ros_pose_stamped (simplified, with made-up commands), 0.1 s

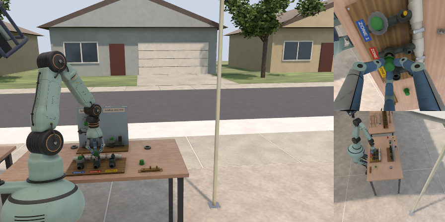R 246 -166 110, 0 0 -100, 70 -72 0, 22, tips 0 -19 146, 16 9 146, -17 10 146. Base. Camera -1206 -464 685, 97 -8 -23, -9 -100 -1
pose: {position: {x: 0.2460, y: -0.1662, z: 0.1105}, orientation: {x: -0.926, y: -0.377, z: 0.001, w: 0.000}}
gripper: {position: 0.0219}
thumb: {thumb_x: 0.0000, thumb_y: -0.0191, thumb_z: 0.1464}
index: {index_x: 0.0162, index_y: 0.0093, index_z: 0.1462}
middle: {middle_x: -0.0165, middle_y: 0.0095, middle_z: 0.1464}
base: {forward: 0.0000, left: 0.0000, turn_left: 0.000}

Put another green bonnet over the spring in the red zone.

pose: {position: {x: 0.2460, y: -0.1662, z: 0.0965}, orientation: {x: -0.926, y: -0.377, z: 0.001, w: 0.000}}
gripper: {position: 0.0064}
thumb: {thumb_x: 0.0000, thumb_y: -0.0146, thumb_z: 0.1444}
index: {index_x: 0.0120, index_y: 0.0073, index_z: 0.1444}
middle: {middle_x: -0.0115, middle_y: 0.0058, middle_z: 0.1438}
base: {forward: -0.0001, left: 0.0000, turn_left: 0.000}
